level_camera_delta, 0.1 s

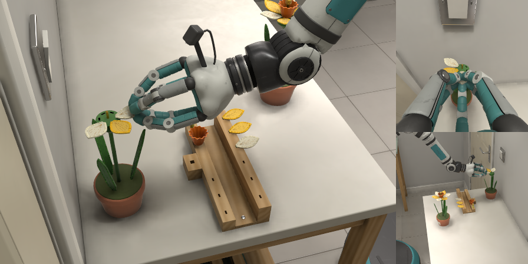R -91 481 575, -95 28 -17, 12 76 64, 4, tips 0 -11 146, 10 -3 147, 6 12 145, -3 5 145, -12 -2 146. Base. Camera 704, 0 68 74, 100 0 0

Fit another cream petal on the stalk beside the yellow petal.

R502500491500520500496t500509495i484504491m493487492r507490491l516503491 B500500500
